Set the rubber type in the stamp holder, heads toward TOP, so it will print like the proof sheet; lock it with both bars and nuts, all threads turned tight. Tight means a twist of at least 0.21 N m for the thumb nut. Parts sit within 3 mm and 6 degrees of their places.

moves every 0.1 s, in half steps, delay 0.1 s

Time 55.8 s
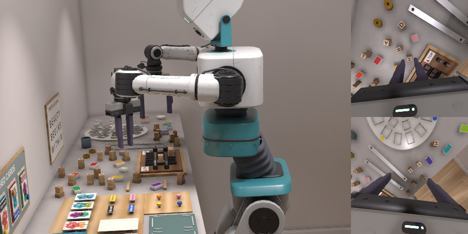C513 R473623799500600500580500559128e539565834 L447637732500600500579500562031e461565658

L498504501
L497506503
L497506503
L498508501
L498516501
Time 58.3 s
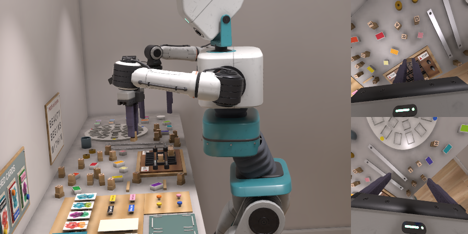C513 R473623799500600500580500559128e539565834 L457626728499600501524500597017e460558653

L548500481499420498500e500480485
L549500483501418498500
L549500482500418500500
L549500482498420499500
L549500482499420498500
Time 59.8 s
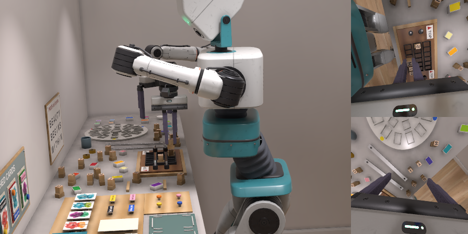C513 R474623799500600500580500559128e539565834 L490631716500600500400500495017e462547648

hold
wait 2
L500508500
L500518500
L500528500
L498532499
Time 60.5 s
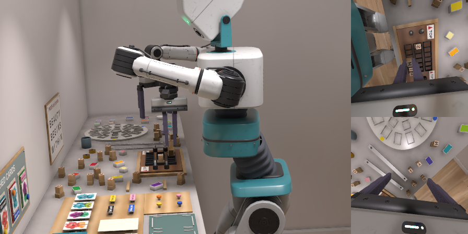C513 R473623799500600500580500559128e539565834 L490634716500600500400500496017e462549649

L500530500
L500528500
L501522498
L500516500
L500510500
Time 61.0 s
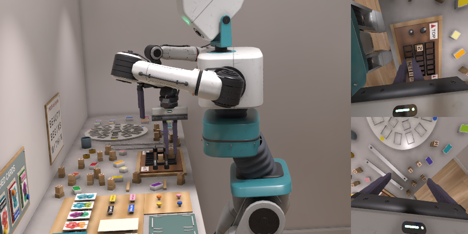C513 R473623799500600500580500559128e539565834 L490641716500600500400500496017e461552650

hold
hold
L500500500500498500514
hold
hold
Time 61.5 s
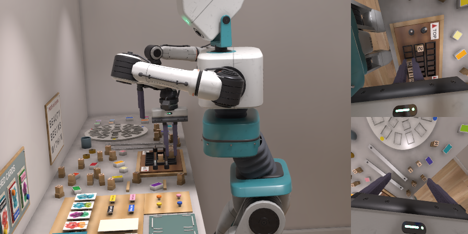C513 R473623799500600500580500559128e539565834 L490642716500600500400500495017e461553650

hold
hold
hold
hold
L500494500
L500484500
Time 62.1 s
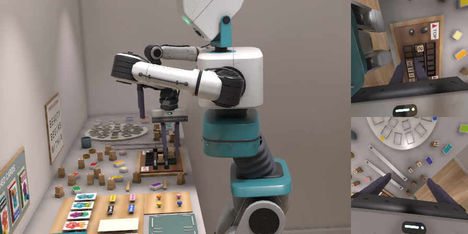C513 R473623799500600500580500559128e539565834 L490642716500600500400500495031e461553650

L497466497
L491452489500494500500
L476456470500482500500
L459470448498470499500
L441484426498458499500
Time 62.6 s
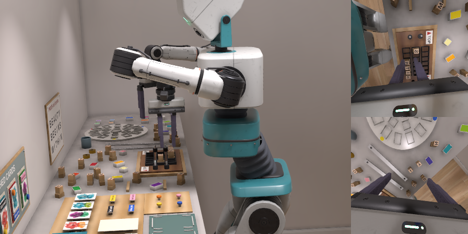C513 R473623799500600500580500559128e539565834 L485632709500600500402500482031e461547640

L427496409500448500500
L423500404500444500500e517494388
L423500404498442501500
L423500404498442501500
L423502402498444499500
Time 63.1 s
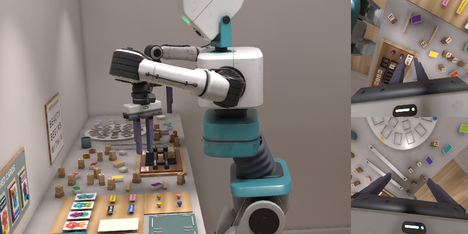C513 R473623799500600500580500559128e539565834 L464631683500600500425500434031e466547610

L423508402498444499500
L424514406499444502500
L431520417499450502500
L444526431498460501500e519514466
L463520455498474501500e512502483
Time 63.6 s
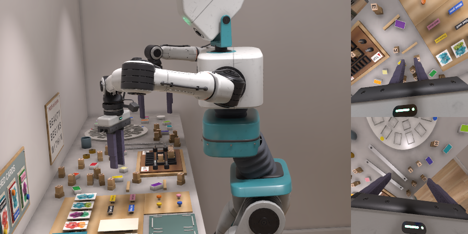C513 R473623799500600500580500559128e539565834 L446635660500600501462501407031e474551593

L484512478498488499500e504502493
L494504492
L498502499499500502500
hold
hold
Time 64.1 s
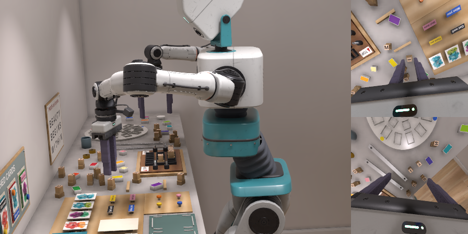C513 R473623799500600500580500559128e539565834 L442637656500600500471500404031e475552591

L500514500
L501528498
L501534498
L500534500
L500526500
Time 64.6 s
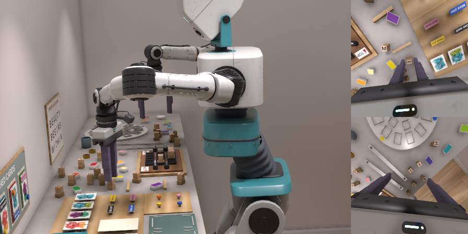C513 R473623799500600500580500559128e539565834 L442643656500600500470500404031e475554591

L500514500500500500481
L500506500
hold
hold
hold
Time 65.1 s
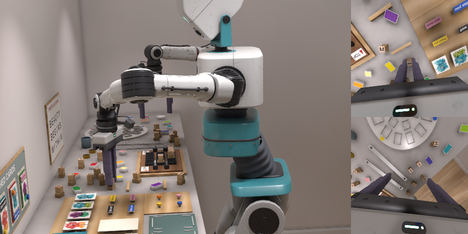C513 R473623799500600500580500559128e539565834 L442646656500600500470500404017e474556591

hold
L500498500500500500494
L500490500
L500480500
L501454502
L505430506500504500500
L515424519500512500500e507462504
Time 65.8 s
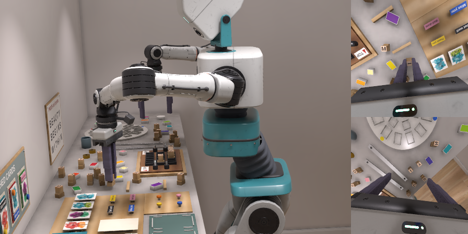C513 R473623799500600500580500559128e539565834 L442641656500600500470500404017e475554591

L533434537501524498500
L553458560499538498500
L570482580500550500500
L579496591500558500500
L582500594501560498500e465484575
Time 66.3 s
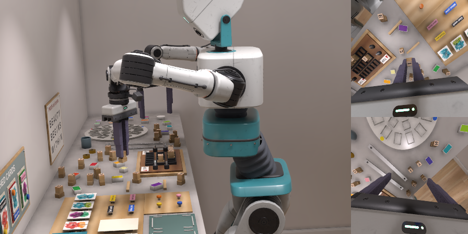C513 R473623799500600500580500559128e539565834 L453626669499600500444499417017e473546597

L582500594501560498500e467482588
L582500594502560499500
L582506594502558499500
L581510591501556498500
L571516582501552498500
